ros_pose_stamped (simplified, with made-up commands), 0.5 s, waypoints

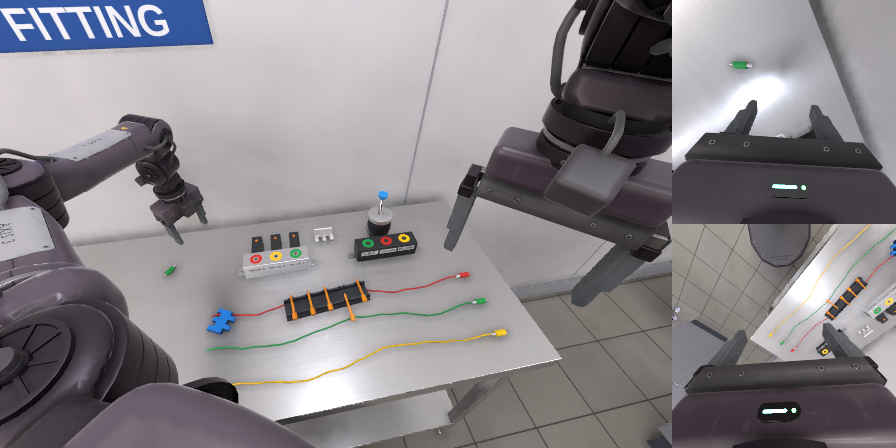R 374 9 444, 0 0 -100, 0 100 0, 110. L 360 695 116, 3 3 -100, 99 13 3, 76. Base. Camera 122 51 670, 60 41 -69, 57 -82 0
right_pose: {position: {x: 0.3739, y: 0.0088, z: 0.4438}, orientation: {x: 0.001, y: -1.000, z: 0.002, w: 0.001}}
right_gripper: {position: 0.1100}
left_pose: {position: {x: 0.3604, y: 0.6946, z: 0.1156}, orientation: {x: -0.661, y: -0.750, z: -0.022, w: 0.000}}
left_gripper: {position: 0.0756}
base: {forward: 0.0000, left: 0.0000, turn_left: 0.000}

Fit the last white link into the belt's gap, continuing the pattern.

right_pose: {position: {x: 0.3737, y: 0.0096, z: 0.4439}, orientation: {x: 0.000, y: -1.000, z: 0.004, w: -0.001}}
left_pose: {position: {x: 0.4642, y: 0.6007, z: 0.1085}, orientation: {x: -0.782, y: -0.619, z: -0.074, w: 0.010}}
base: {forward: -0.0001, left: 0.0000, turn_left: 0.000}
